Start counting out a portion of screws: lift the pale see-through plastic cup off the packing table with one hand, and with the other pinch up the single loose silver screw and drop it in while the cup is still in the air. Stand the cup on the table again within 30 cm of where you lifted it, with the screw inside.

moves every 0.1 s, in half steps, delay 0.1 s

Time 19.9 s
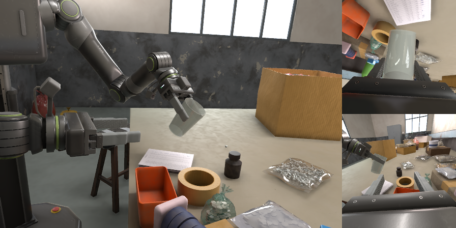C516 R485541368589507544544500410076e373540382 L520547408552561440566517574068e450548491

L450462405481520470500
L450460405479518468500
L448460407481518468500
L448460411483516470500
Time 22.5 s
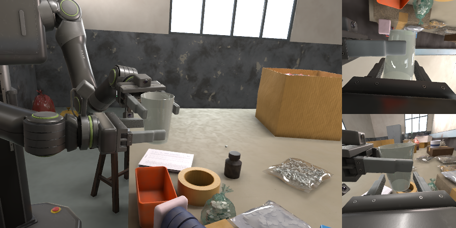C516 R499543376590507544544500410067e384529383 L500532370551518416585500552068e429554467

R500498502500500500497
hold
R494496502500500500497
hold
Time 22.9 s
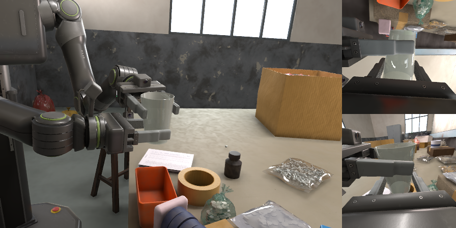C516 R501543376590507544544500410061e385528383 L500532370551518416585500552068e429554467

R496496502500500500497
hold
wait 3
R494496502
R492494502
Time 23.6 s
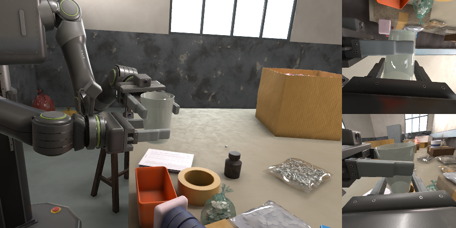C516 R501543376589507544544500410059e385528383 L500532370551518416585500552068e429554467

hold
R492494502
hold
hold
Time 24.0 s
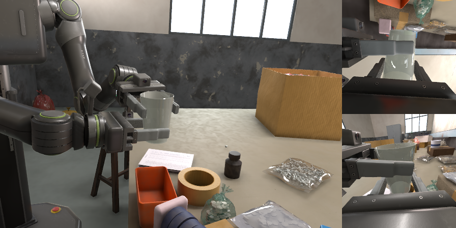C516 R500543376590507544544501410059e385529383 L500531370551517416586500552068e429554467

L500502500500500500531
hold
hold
hold
hold
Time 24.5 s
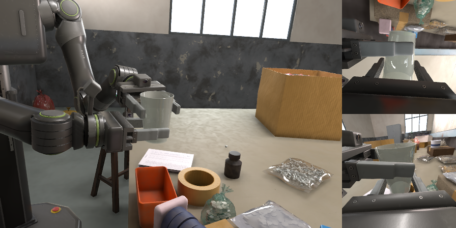C516 R500542376589507544544501410059e384529383 L500532370551517416586500552088e429554467

hold
L494496506
L479490528
L465486555
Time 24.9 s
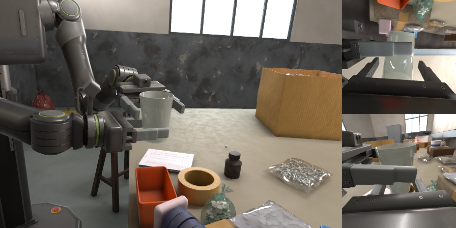C516 R500542376589507544544500410059e384529383 L499531372551517416585500552099e428555469

L455484575500498500500
L456486585502496502500
L484498592504484508500
L520514594506470514460
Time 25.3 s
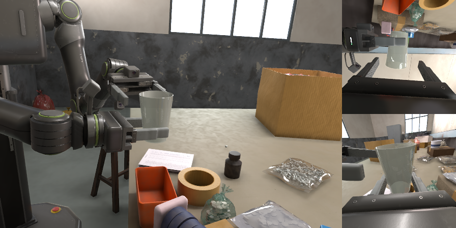C516 R500542376589507544544500410059e384529383 L492529391555520419582502557099e421560480

L550528587506460520460
L569536579506454522460
L579540573508452522500
L581542568508450522500
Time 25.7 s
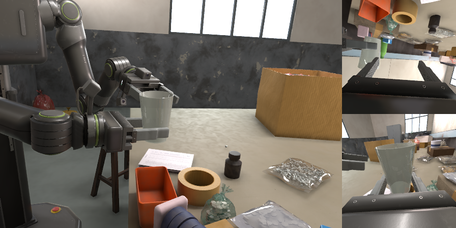C516 R500542376589507544544500410059e384529383 L505537408573534441560510580089e427559487

L581542566506448522460
L579542563506450520460
L579544565508450520463
L577544565508448520500
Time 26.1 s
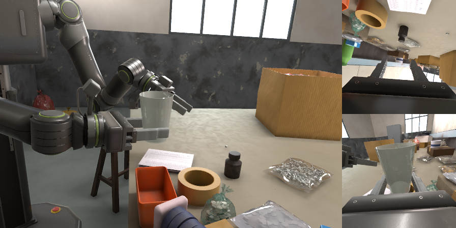C516 R500542376590507544544500410059e384529383 L523547422583549473524513596045e438555488

L575542563506448520500
L573542561506450520500
L571544563506450520500
L569546563506448520500
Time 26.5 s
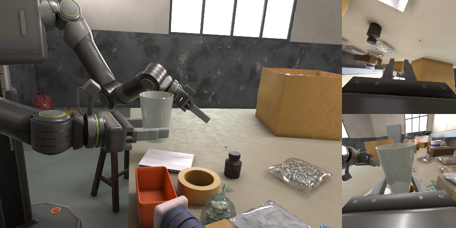C516 R500542376590507544544500410059e384529383 L540557436578562507484509598023e451547484

L565546561506450518500
L559546557504456516500
L551548551504464514500
L541550545502472512500
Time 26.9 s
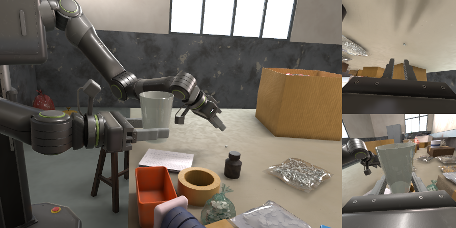C516 R500542376590507544544500410059e384529383 L554568449563570533452502588023e463536478

L529550533502484506500
L520546518
L508526508500500500500
R494496502 L498506502
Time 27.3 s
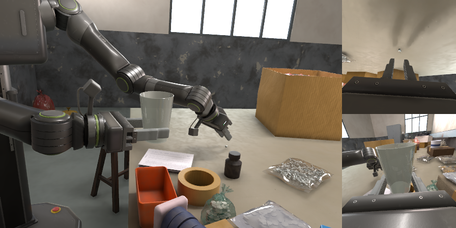C516 R500542376590507544544500410059e384530383 L560578454558572539445499583023e467530474

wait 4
L496496500
hold
L496494500
hold
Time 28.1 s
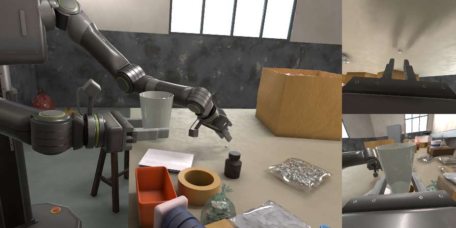C516 R500542376589507544544500410059e384530383 L560578454558572538445500584023e467530474

hold
hold
L498502502
L500508504
L502514506
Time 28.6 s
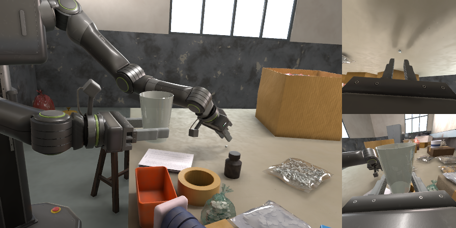C516 R500542376589507544544500410059e384530383 L560579454558572538445500584023e467530474

L504518506498500500497
L504520506498500500496
L502518504
L498514502
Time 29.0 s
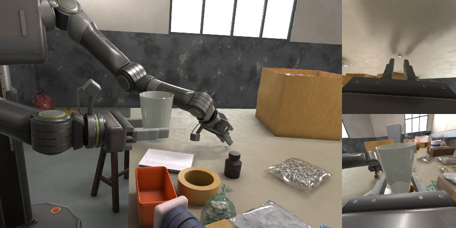C516 R500542376589507544544500410059e384530383 L562584455558572538445500584023e468528472

L494508502500500498497
L494502502
L494500502500500500497
hold
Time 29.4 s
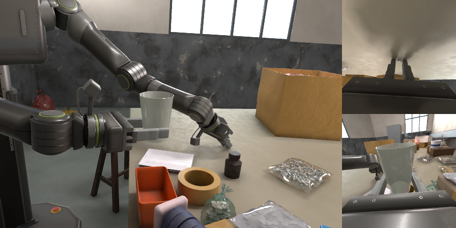C516 R500542376589507544544500410059e384530383 L562586455558572538445500584013e468527471

L496496502500500500497
hold
L496496502500500500497
hold
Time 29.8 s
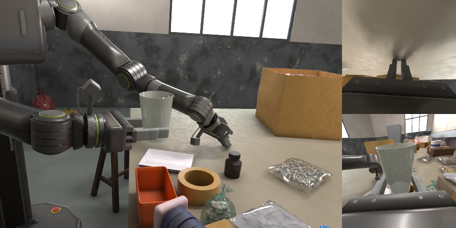C516 R500542376589507544544500410059e384529383 L562586455558572538445500584007e468527470

hold
L494496502
hold
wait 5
L492474504
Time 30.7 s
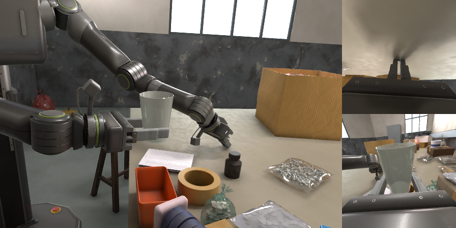C516 R500542376589507544544500410059e384530383 L562586455558572538445500584007e468527471

L490450500
L482432488500508500500
L471424469500516500500
L459424455500524500500
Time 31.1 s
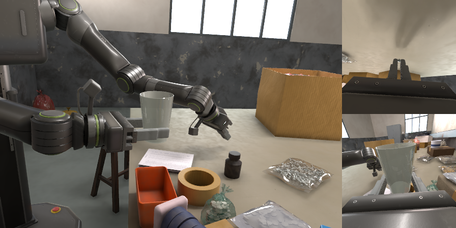C516 R500542376589507544544500410059e384530383 L558573452560572534450500587007e466533477

L449426445502530500500
L443428441502532500500
L439432437500532500500
L437436437500534500500
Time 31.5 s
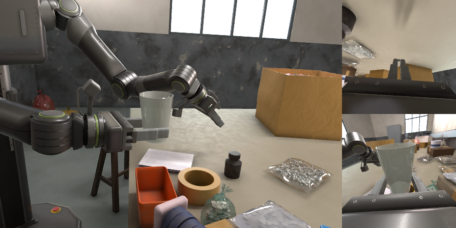C516 R500542376589507544544500410059e384530383 L547558439566572519472500596007e460539479

L437436437500534500500
L435436435500534500500
L433436435500534500500
L433438437500534500500
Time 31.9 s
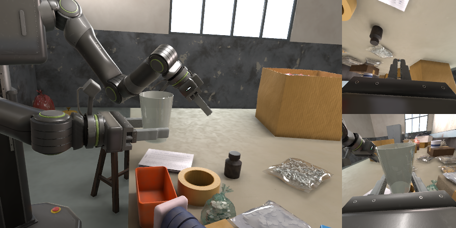C516 R500542376589507544544500410059e384529383 L533544425569572502498500600007e456541474

L431440437500536500500
L431440437500536498500
L431440437500534498500
L429440437500534500500
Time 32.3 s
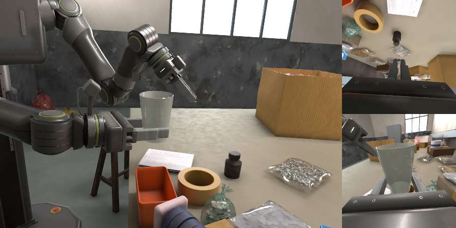C516 R500542376589507544544500410059e384529383 L518531411568571483525500597007e451541465

L429442435500536500500
L429444433498536498500
L429450429498536500500
L433458423500536500500
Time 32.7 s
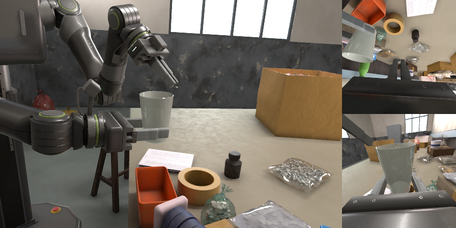C516 R500542376589507544544500410059e384529383 L503520396561571465550500587007e447538454

L442468419500534498500
L460486419498530498500
L481504426498522500500
L505516444500512500500
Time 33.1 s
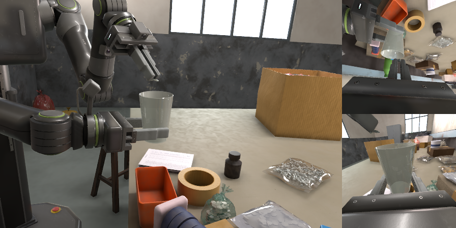C516 R500542376590507544544500410059e384529383 L495516379552570452568500573007e442534444

L521520466500504500500
L516512486
L504502498
hold
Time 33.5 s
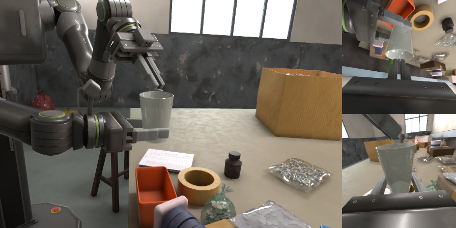C516 R500542376589507544544500410059e384530383 L498519374551571451569500572007e443533444

hold
hold
hold
L500500500
L502500500
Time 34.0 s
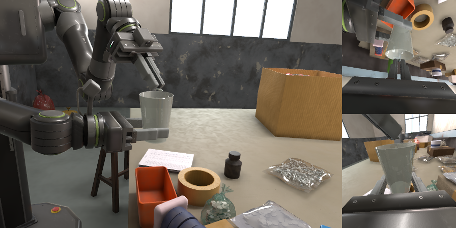C516 R500542376589507544544500410059e384529383 L498520374551571451569500572007e443533444

L500500500
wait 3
L498498502500500500540
L498498502500500500540
L498498500500500500540
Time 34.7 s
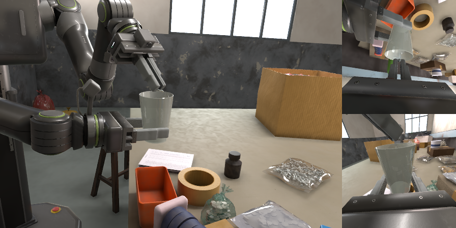C516 R500542376589507544544500410059e384529383 L498520374551571451569500572007e443533444

L496498500500500500540
L496498500500500500540
L498498502500500500540
L498498502500500500540
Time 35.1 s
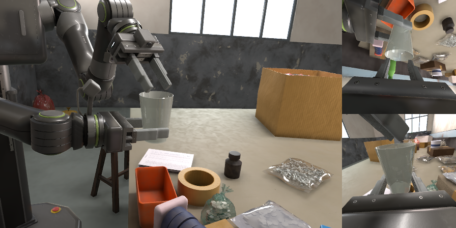C516 R500542376589507544544500410059e384529383 L498520374551571451569500572047e443533444

L498496502500500500540
L496496500500500500531
hold
hold
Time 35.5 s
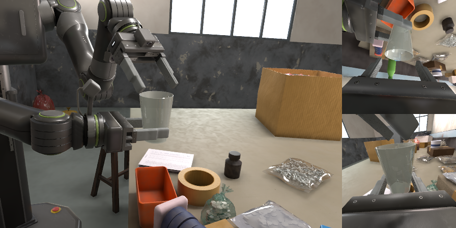C516 R500542376589507544544500410059e384529383 L498520374551571451569500572088e443533444

hold
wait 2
L500508500500500498500
L500518500500500498497
L500530500
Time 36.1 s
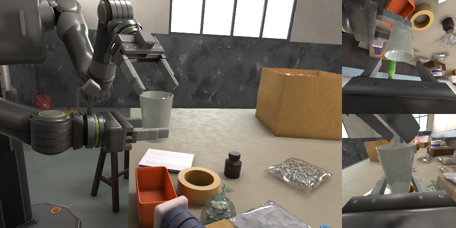C516 R500542376589507544544500410059e384529383 L499522373551571451569500572088e442534444

L500538500
L500544498500500500497
L500542496
L504534494500500500497
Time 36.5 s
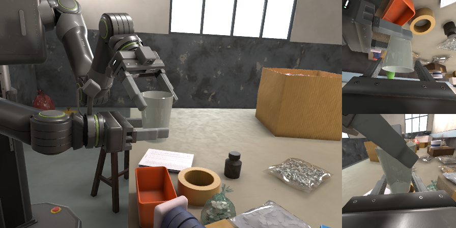C516 R500542376589507544544500410059e384529383 L499531373551571451569500572082e439538447

L506524494
L502512498500500500497
L498502500
L498498500500500500497
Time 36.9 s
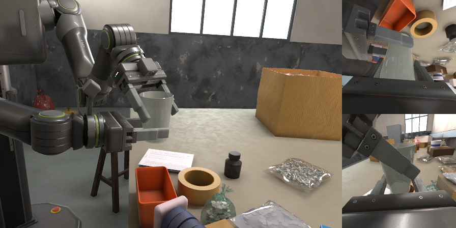C516 R500542376589507544544500410059e384529383 L500535372551571451569500572076e439539447

hold
L498498502500500498497
hold
L496498502500500500497
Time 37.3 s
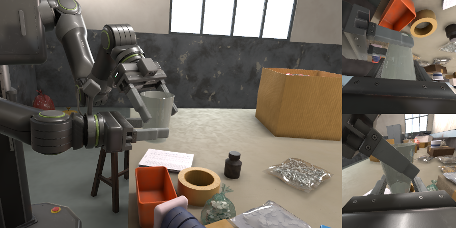C516 R500542376589507544544500410059e384529383 L500535372552570451569499572070e438539447

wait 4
R496496502500500500532
hold
hold
hold
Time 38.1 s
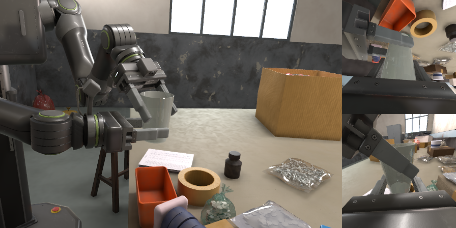C516 R500542376589507544544500410068e384530383 L500535372551571451569500572068e438539447

hold
hold
hold
hold
R482496496
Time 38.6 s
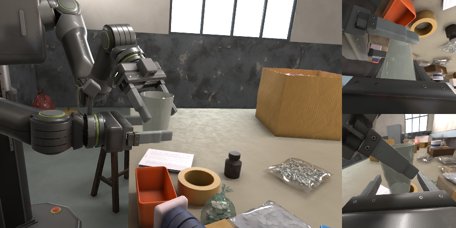C516 R500542376589507544544500410091e384529383 L500535372551571451569500572068e438539447

R458494483
R435494471 L500500506500498500500
R423492465 L504504518500492500500
R423492467 L511512540500484500500
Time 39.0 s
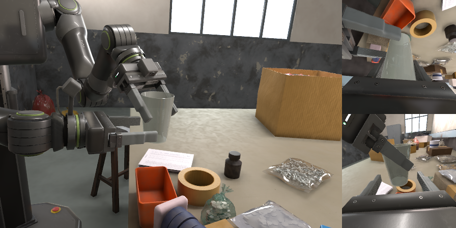C516 R486541369590507544544500410091e375539383 L501536375553571453566500575068e438540448

R429492469 L519520562498476500500
R444494475 L524528582500468502500
R462494485 L528530593500464500500
R478496494 L530532595500462500500
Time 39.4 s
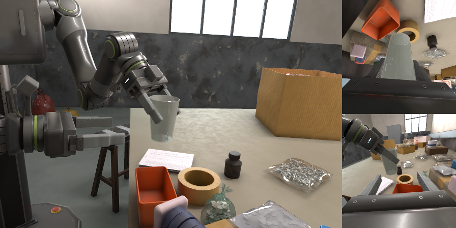C516 R476540365589507544544500410091e366544381 L506541390561571465549500587068e437546457

L528534597500462500500
L526532597500462500500
L526532597500462500500
L524534596502462500500
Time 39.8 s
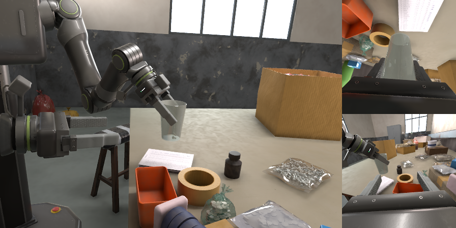C516 R475540364589507544544500410091e365545381 L513549411569571484522501598068e438551468

L522536596502460500500
L520536594500462500500
L520538592500464500500
L518538586500466500500
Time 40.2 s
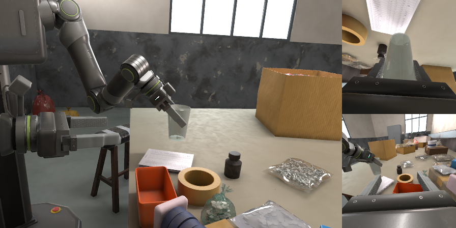C516 R475540364589507544544500410091e365545381 L518557432570571504493501600068e439553480

L515540576502470500500
L509540560502476498500
L505540542500482498500
L501538528500488500500
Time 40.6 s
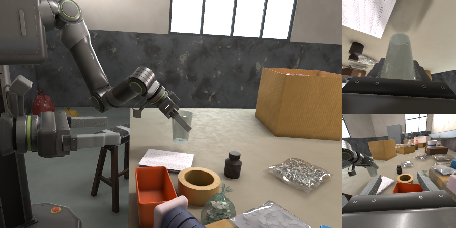C516 R475540364589507544544500410091e365545381 L521568446568571518473500596068e439555488

L500532514
L498526502
L496518498
L496510498
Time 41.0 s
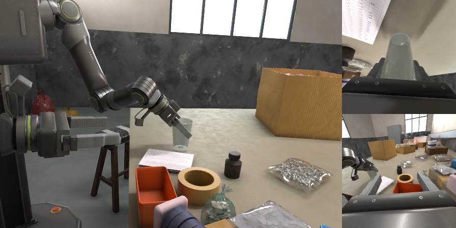C516 R475540364589507544544500410091e365545381 L521573447568571519472500596068e437556489

hold
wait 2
R498498500
R500500498
hold
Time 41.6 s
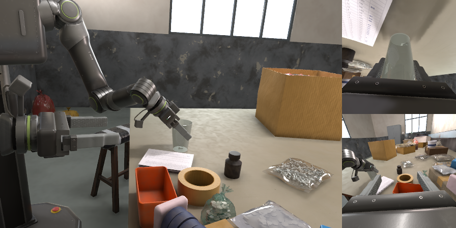C516 R475540364589507544544500410091e365545381 L521574447568571519472500596068e437556489

hold
hold
L498500500500500500532
hold
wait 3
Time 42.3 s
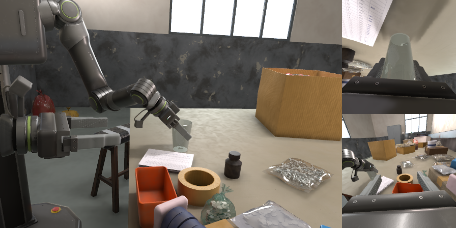C516 R475541364589507544544500410091e365544380 L521574447568571520472500596070e437556489

hold
hold
hold
L488486498
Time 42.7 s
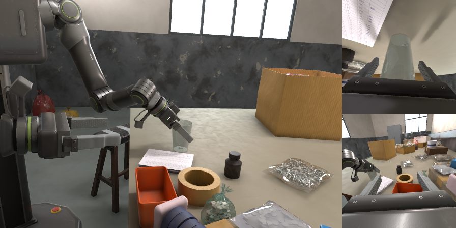C516 R476541364589507544544500410091e365545380 L521574447568571519472500596100e437556489

L470466491
L452446487
L440432483
L436428483
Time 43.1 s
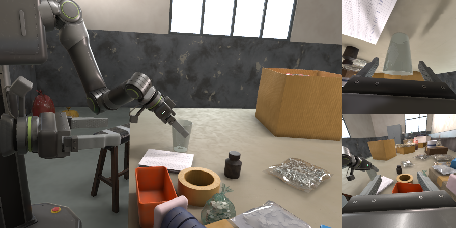C516 R476541364589507544544500410091e365545380 L514566445568571519473500596100e432557484

L438430483
L450440487
L464456491
L480476496
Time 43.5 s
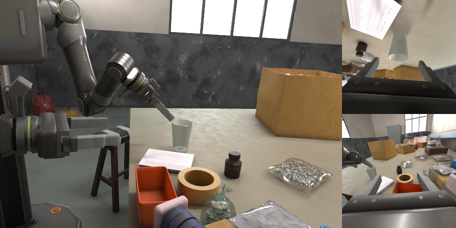C516 R475541364589507544544500410091e365544380 L502552442568571519473500596100e427557475

L492490498
hold
L498498500
hold
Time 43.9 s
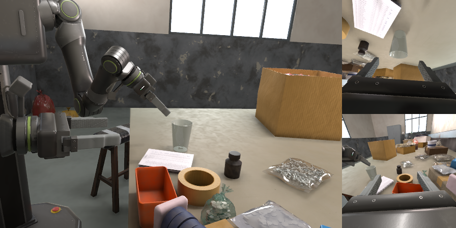C516 R476541364589507544544500410091e366544380 L501550441568571519472500596100e427557474

hold
hold
hold
hold
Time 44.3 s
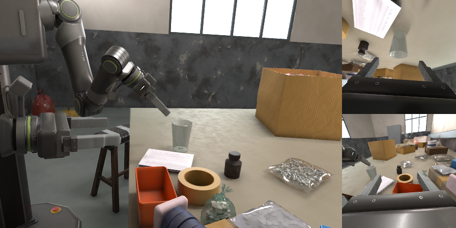C516 R475541364589507544544500410091e365544380 L501550441568571519472500596100e427557474

hold
hold
hold
hold
